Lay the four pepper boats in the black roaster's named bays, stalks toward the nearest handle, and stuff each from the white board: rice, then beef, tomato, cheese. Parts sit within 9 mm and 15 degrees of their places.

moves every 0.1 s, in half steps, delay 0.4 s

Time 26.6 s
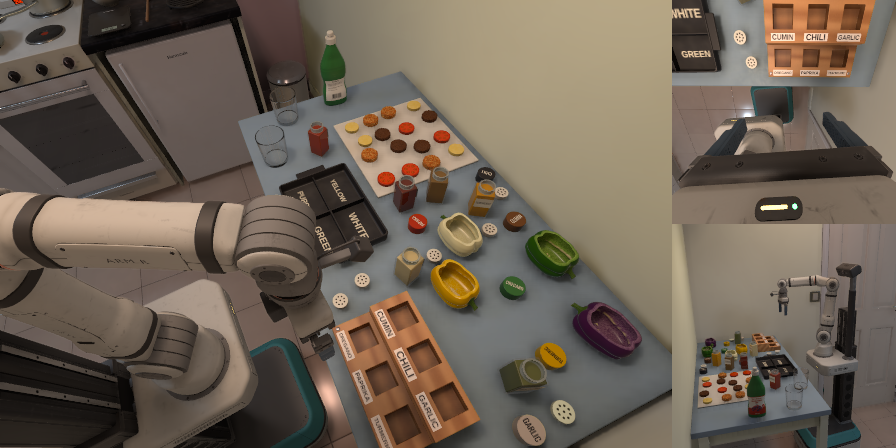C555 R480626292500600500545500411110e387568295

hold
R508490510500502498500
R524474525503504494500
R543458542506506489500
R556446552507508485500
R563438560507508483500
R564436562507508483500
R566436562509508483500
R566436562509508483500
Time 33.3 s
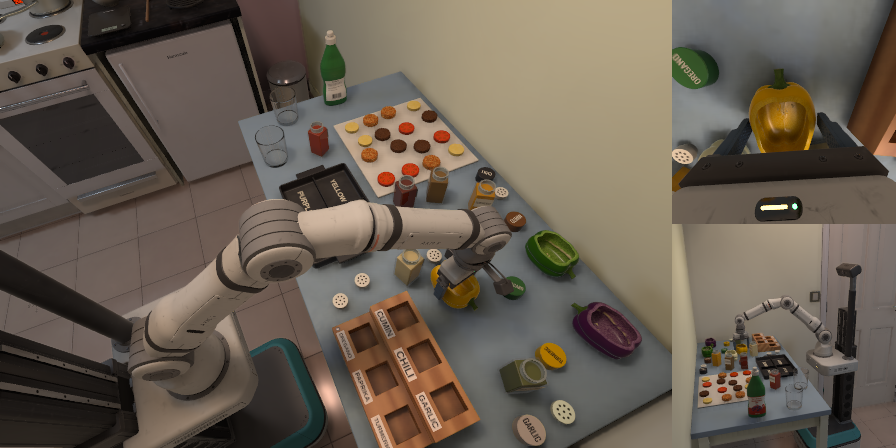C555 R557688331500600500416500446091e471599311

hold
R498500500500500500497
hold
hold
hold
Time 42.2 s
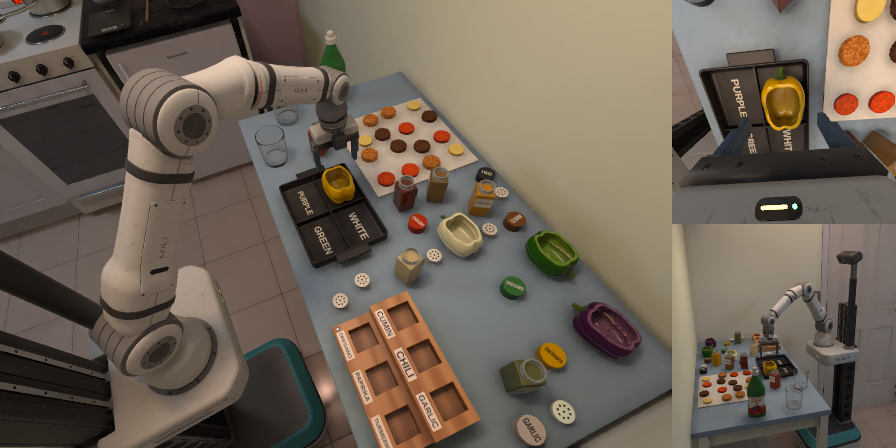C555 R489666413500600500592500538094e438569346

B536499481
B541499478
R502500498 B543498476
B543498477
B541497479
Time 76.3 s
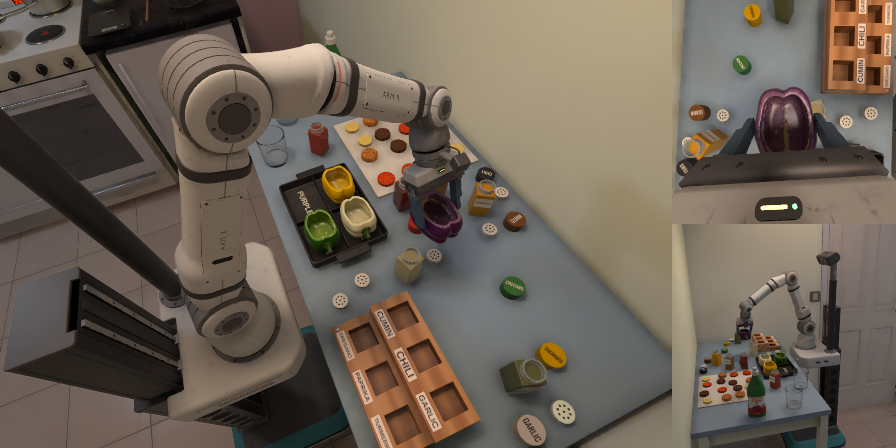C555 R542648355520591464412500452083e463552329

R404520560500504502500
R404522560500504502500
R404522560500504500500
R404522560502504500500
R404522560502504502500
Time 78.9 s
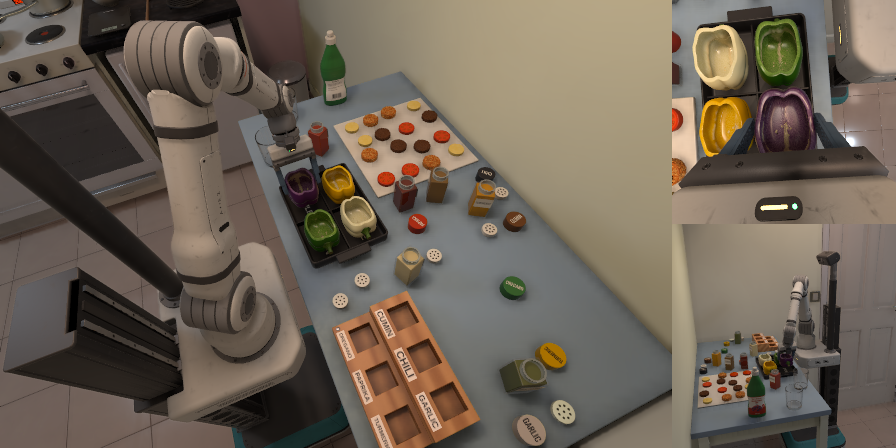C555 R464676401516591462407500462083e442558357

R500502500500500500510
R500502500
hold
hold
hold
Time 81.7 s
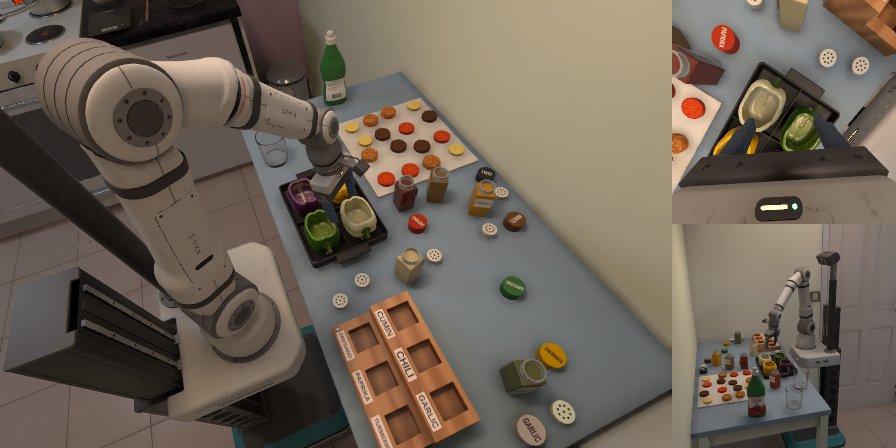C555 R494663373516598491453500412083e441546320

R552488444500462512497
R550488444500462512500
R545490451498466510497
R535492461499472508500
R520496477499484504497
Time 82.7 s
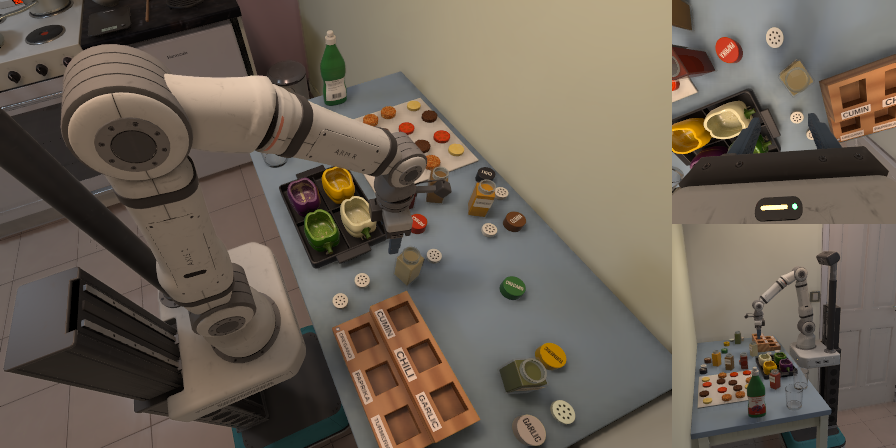C555 R518657347500600501512501401068e447547316

hold
hold
B497500501
B492500504
B485500507
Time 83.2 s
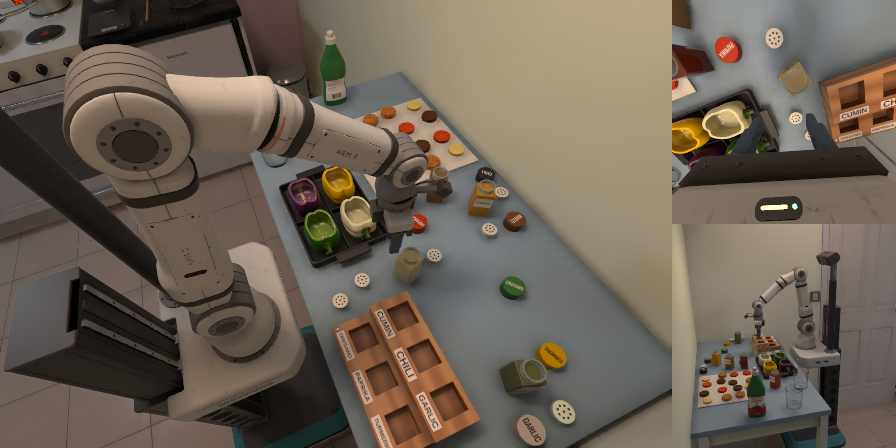C555 R518657347500600500513500401062e447547316

B479500511
B473500516
B467499520
B462499524
R498500502 B457499527
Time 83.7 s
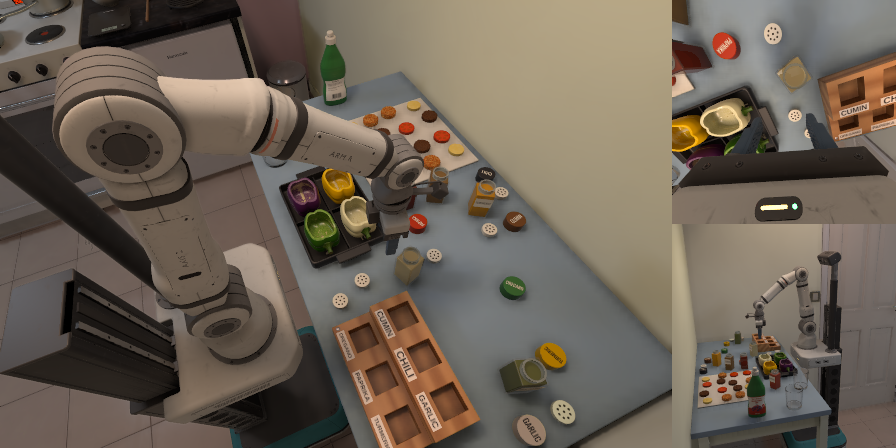C555 R516657346500600500513500401062e444547315

B453499529
B449499532
B446499535
B443498538
B441498538
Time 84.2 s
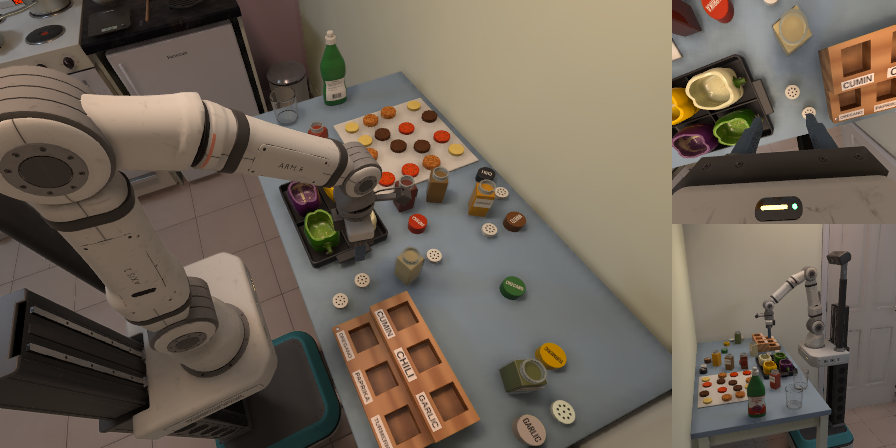C555 R497657343500600500517500401062e427547309

B440498539
B440497539
B440497540
B441496538
B443496536
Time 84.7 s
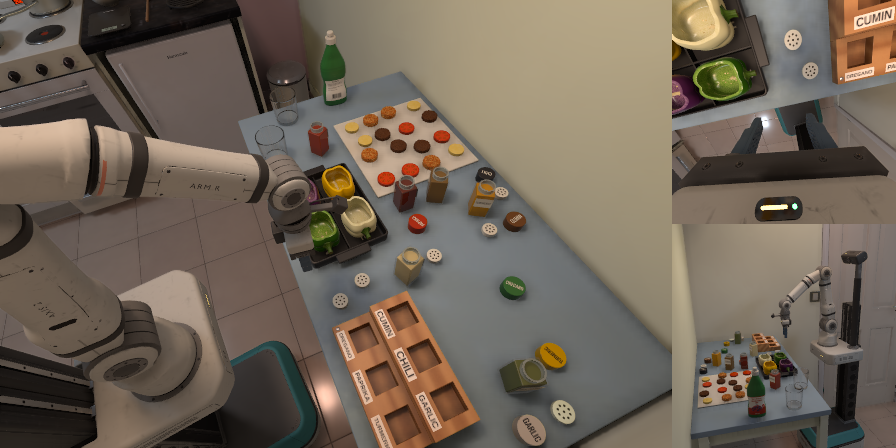C555 R468657337500600500524500403062e401547298

B446496534
B449496530
B452496527
B457496524
B461496519
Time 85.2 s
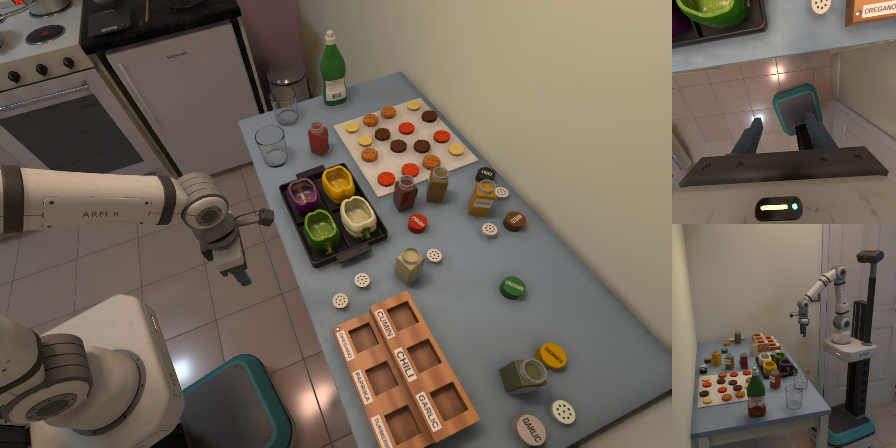C555 R436657330500600500534500406062e373547285

R502500500 B466496513
R502500498 B472496508
B478496503
B484496501
B490496499
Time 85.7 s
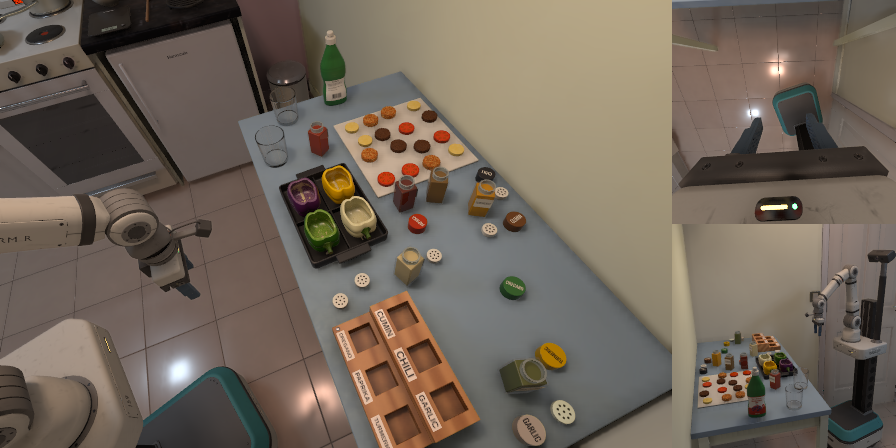C555 R410657324500600500542500409062e352547273

hold
B501496503
B507496509
B512496518
B517497530
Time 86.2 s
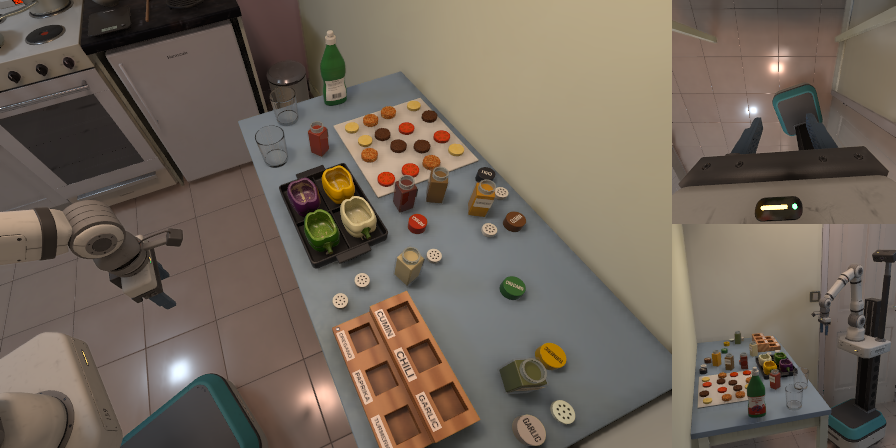C555 R400657319500600500545500410062e343547267

R500500502 B522497545
B527498558
B532500571
R500500502 B537501583
B541503591
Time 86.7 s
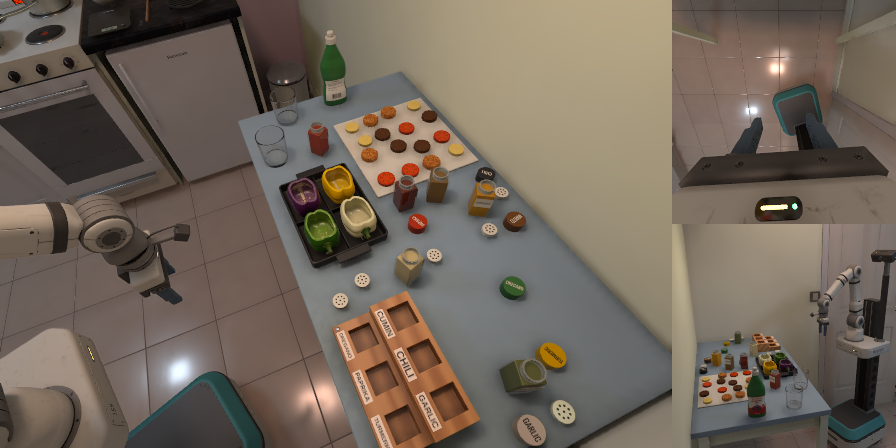C555 R404657323500600500545500411062e347547270

B544504597
R500502502 B547506602
B551508604
B554510605
B555510604
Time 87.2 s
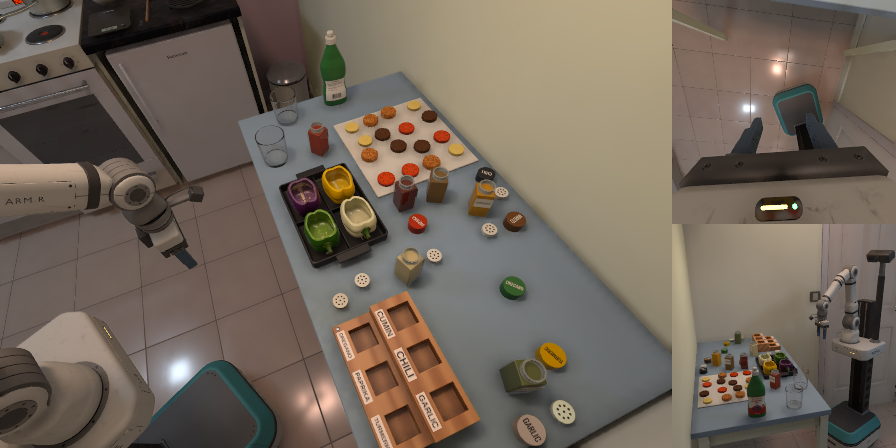C555 R405657348500600500558500419062e358547289

B556511605
B559515599
B559515591
B555511583
B555514575
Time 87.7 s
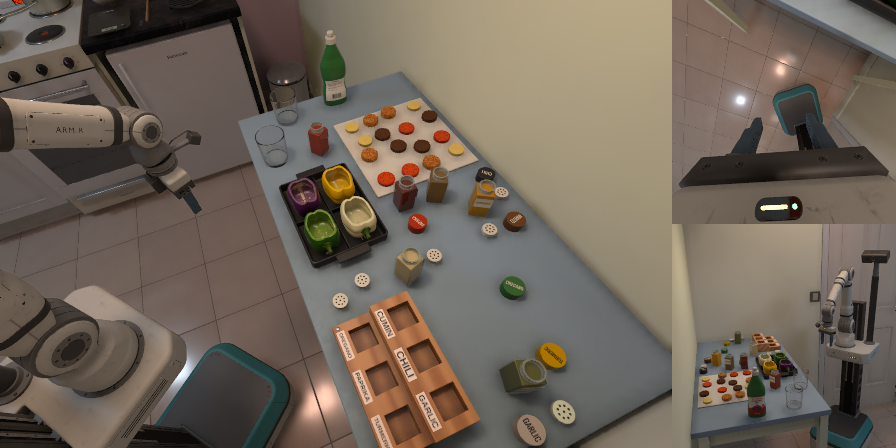C555 R396657381500600500576500435062e365547310

B555518564
R490504510 B552516565
B550516566
B549519560
B545520558
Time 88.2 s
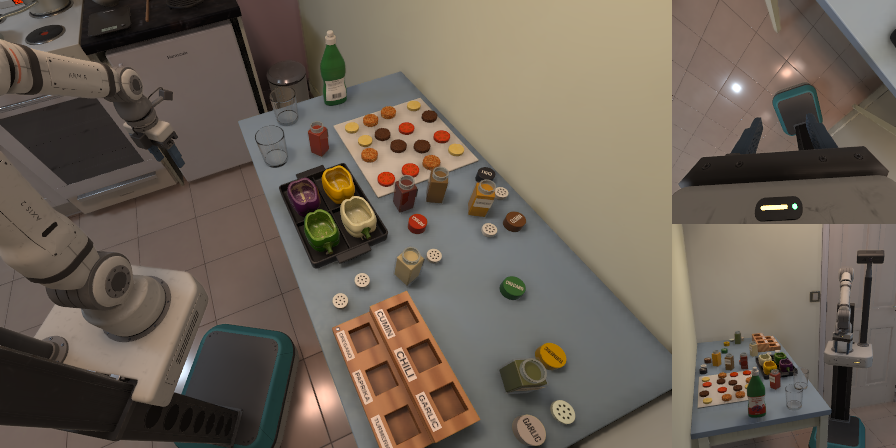C555 R371657421500600500594501465062e364547347

B540519557
B537521550
B534524540
B528523536
B523523531
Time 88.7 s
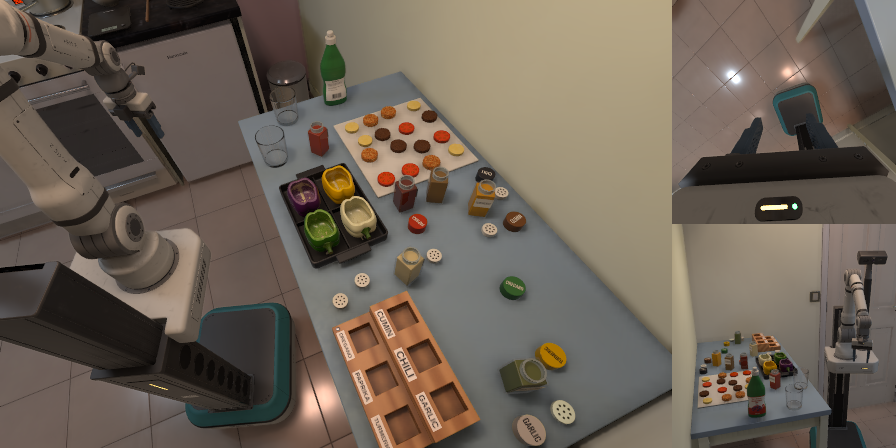C555 R348658446500600500599500485062e360547368

B518525520
B513526514
B506526507
R507498497 B502527498
B499528490
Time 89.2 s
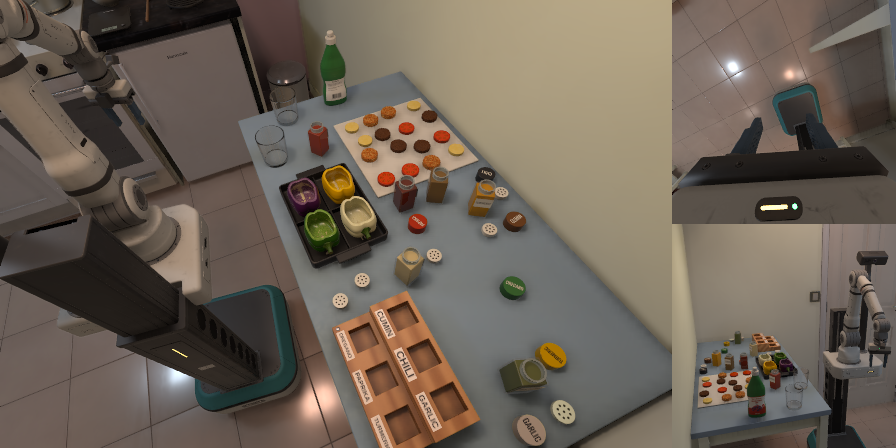C555 R330657460500600500600500502062e354547386

B499528485
B500527478
B503527469
B505527456
R502500502 B507526442
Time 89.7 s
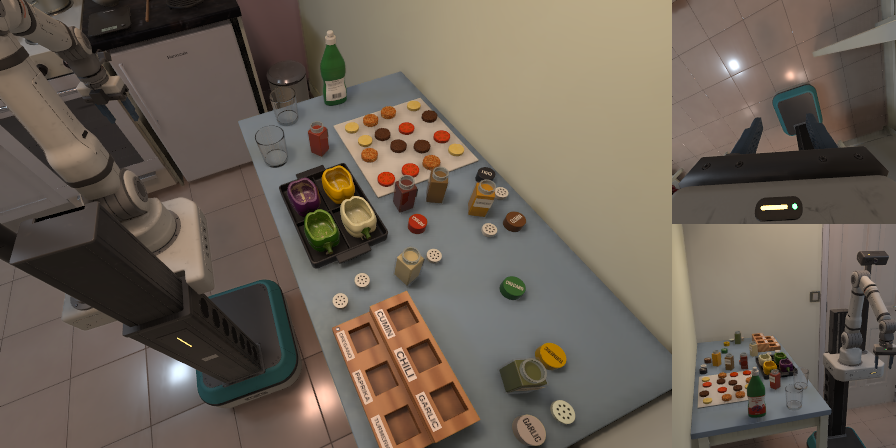C555 R325657464500600500600500506062e351547391

B508526427
R502500500500502500500 B509525414
B511524404
R502500500 B513523393
B514522382
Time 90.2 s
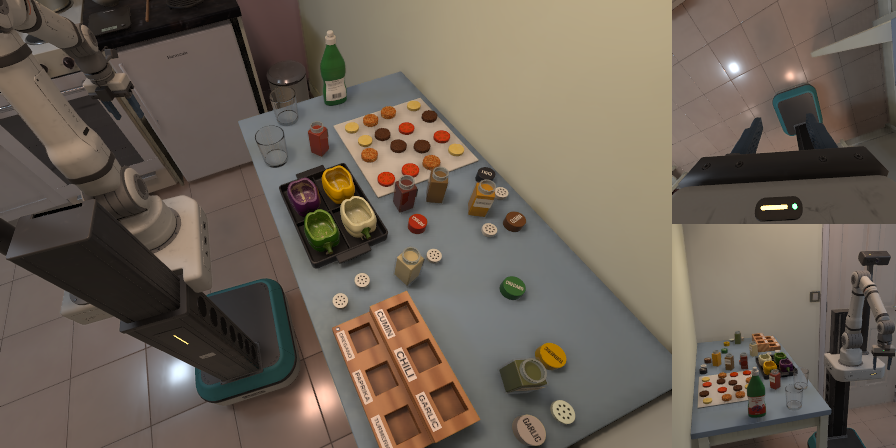C555 R329657468500600500600500502062e352547394

R502500500 B515521373
R500500500 B515519365
B516517358
B515516353
R500500498 B515514349
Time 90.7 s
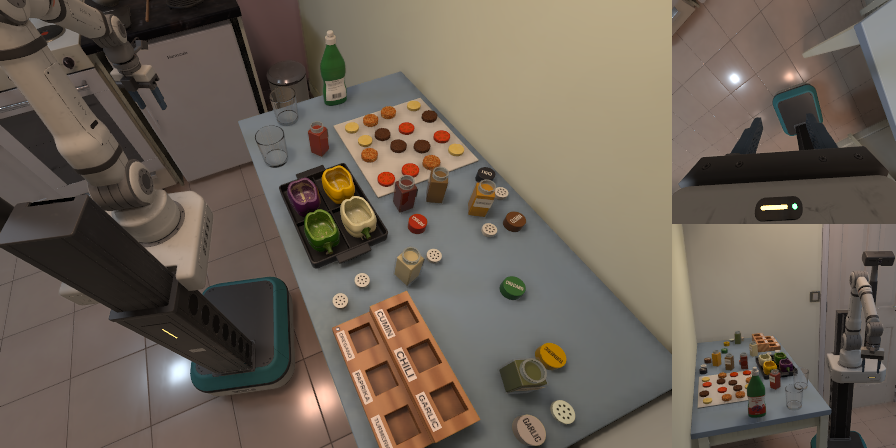C555 R348657479500600500598500481062e357547403

B517510348
B518508348
B517509347
B519505352
B521499362
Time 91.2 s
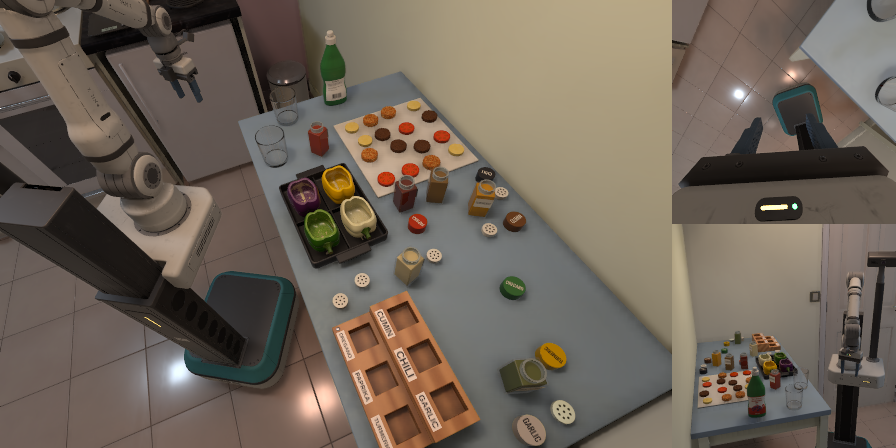C555 R375657486500600500590500457062e363547409

B518501365
B514504371
B517495396
B519491409
B517494411
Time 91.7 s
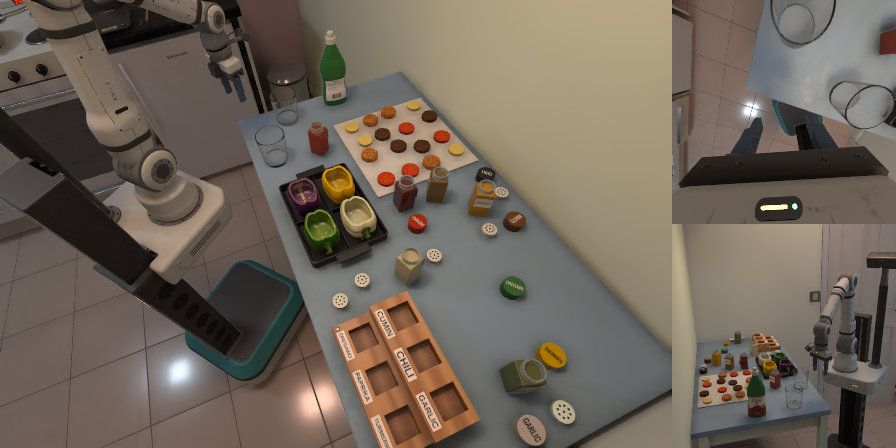C555 R415657484500600500570500429062e377547416

R485496504 B517493414
B519488431
B515491443
R496500501 B511492449
B510489462
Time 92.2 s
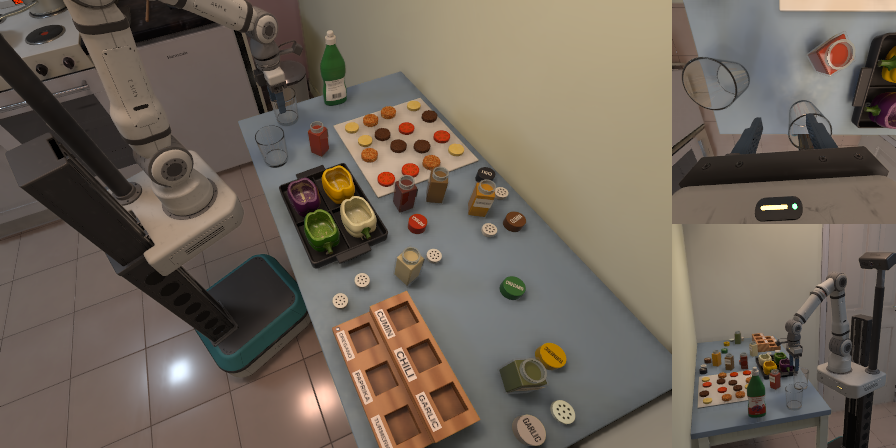C555 R446657469499600500542500409062e387547418

B508487472
B505488475
B503487480
B501486489
R504502501500498500500
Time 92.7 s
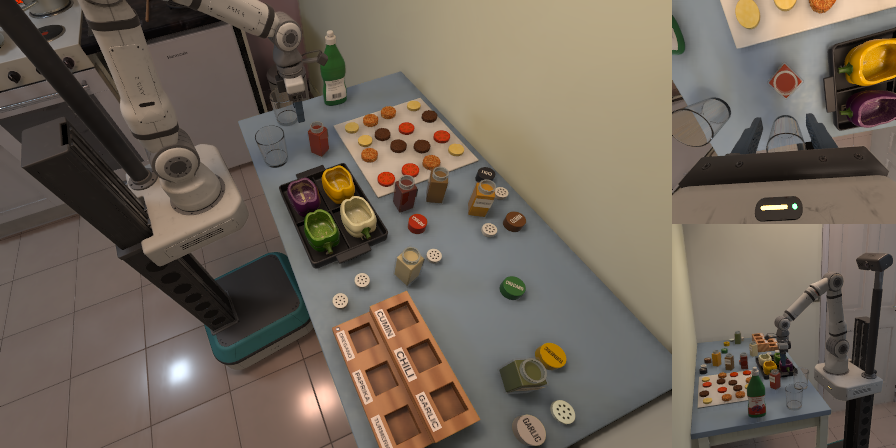C555 R463657457500600500523500403062e397547418

hold
hold
hold
R502500498
hold
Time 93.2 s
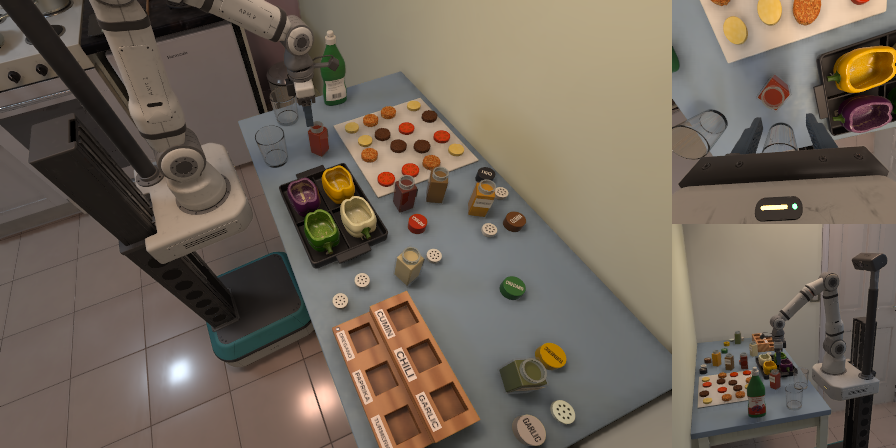C555 R468657454500600500519500402062e399547418

hold
R522504514500498500500 B500500500
R547510533500496500500
R572518551500494500500
R585520559500492500500
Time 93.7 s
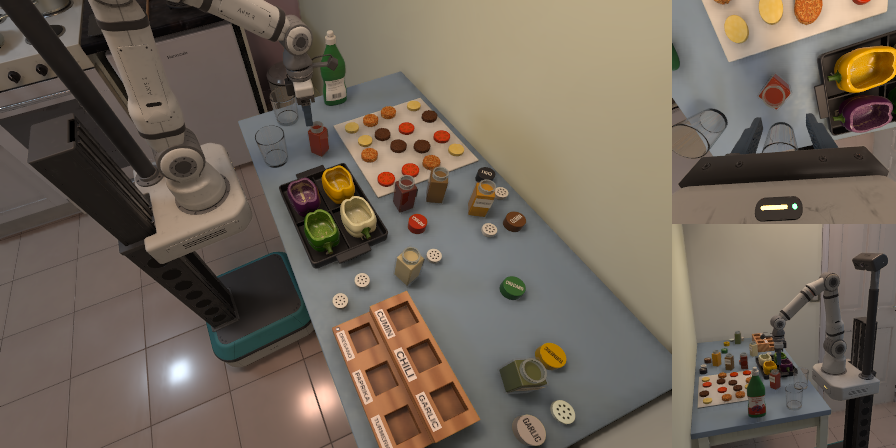C555 R468657454500600500519500402062e399547418

R589522562500492500500
R590524564500492500500
R590526564500492498500
R591528562500492498500
R589528560500492498500
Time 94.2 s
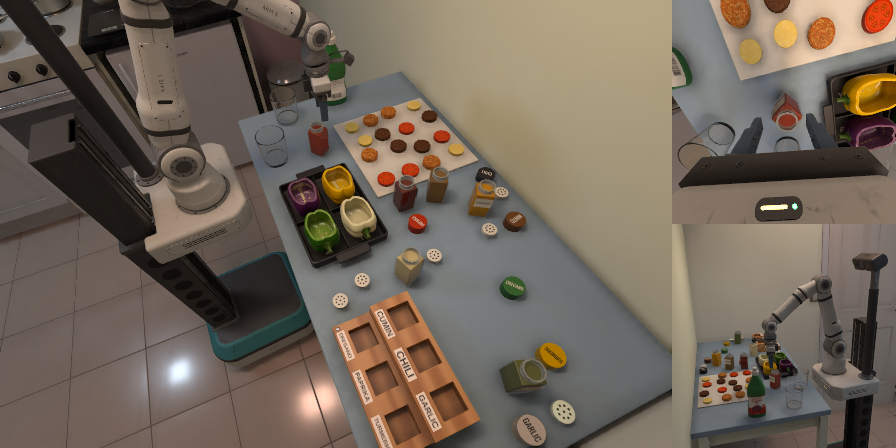C555 R481660463500600500523500403062e412550425

R591530562500492500500
R589530562502492500500
R589532562502494498500
R589534562500492498500
R585536559500492498500
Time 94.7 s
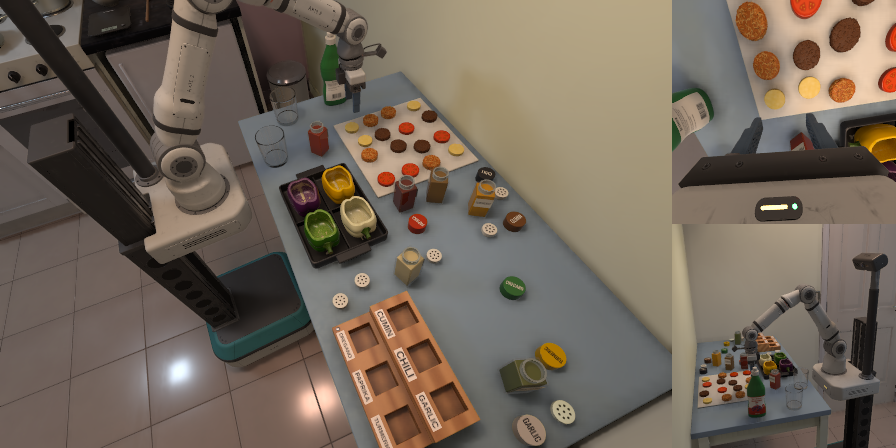C555 R504667479500600499530499405062e434562439

R572538551500494498500
R554536538502496498500
R529522519
hold
hold
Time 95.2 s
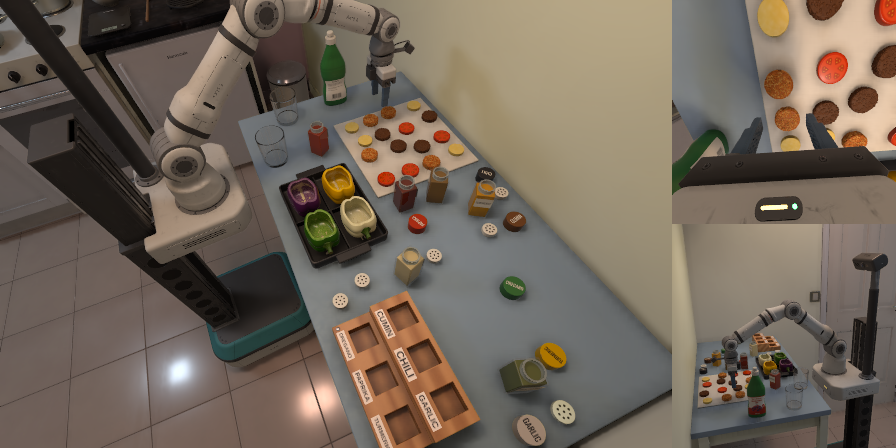C555 R527676495500600499537500407062e453583451

hold
hold
hold
R497520493
R496542487
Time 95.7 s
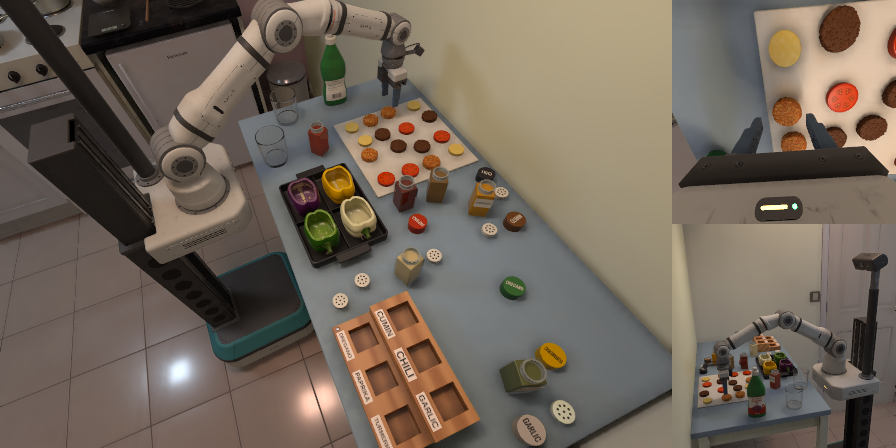C555 R534681500500600500538500408062e458592455

R496550489
R499540496500500500497
R498524500
R500510500498500500496
hold
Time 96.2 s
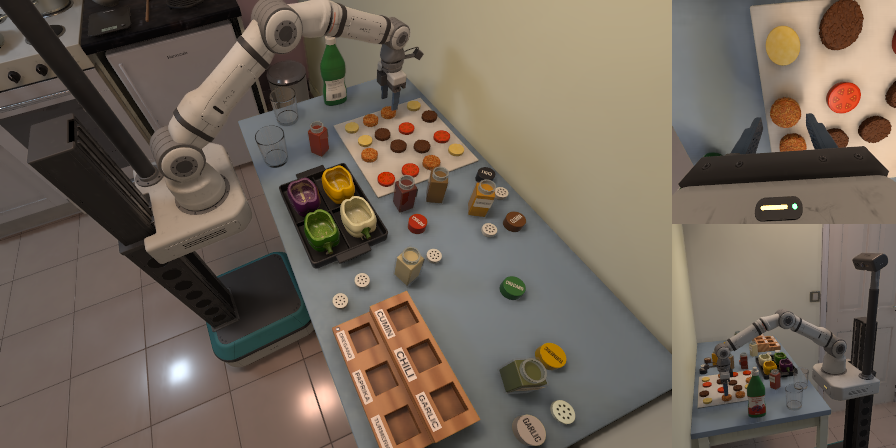C555 R534685499500600500538500408062e459593454

R498500500500500500497
R498500500
R500498500500500500497
hold
hold
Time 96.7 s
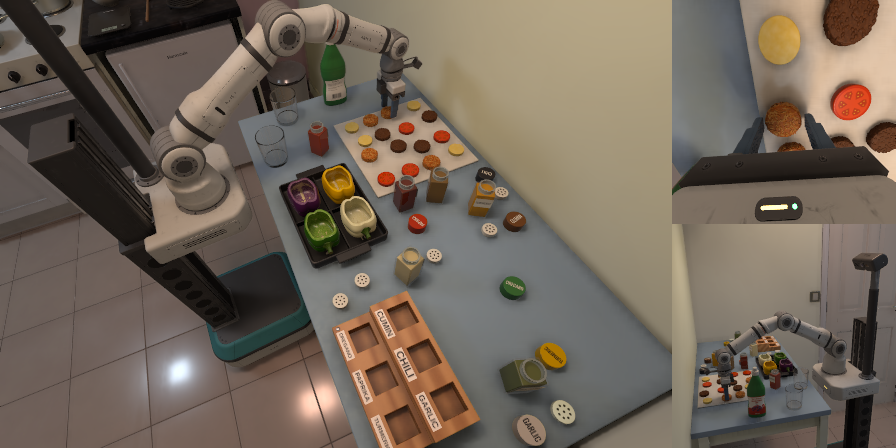C555 R534691498500600500538499408058e460595455

R498500500500500500497
hold
hold
hold
hold
R500474500
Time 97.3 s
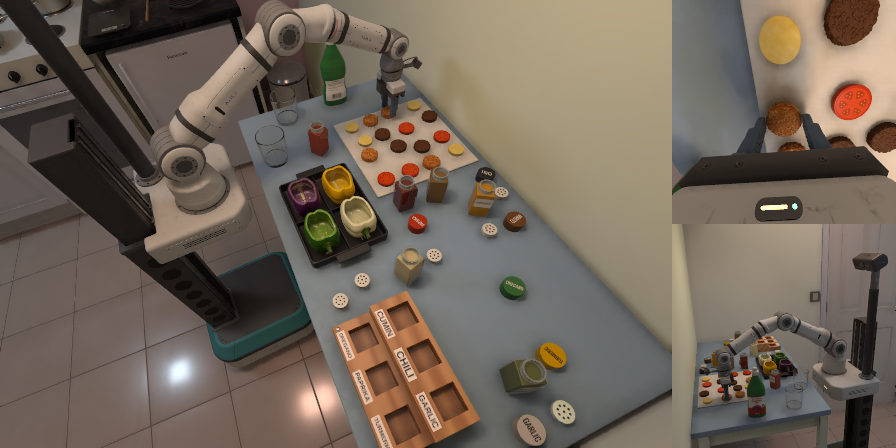C555 R534691498500600500538500408052e460595455

R497450493
R485442469
R468454440
R458464417
R451472406
R448476402
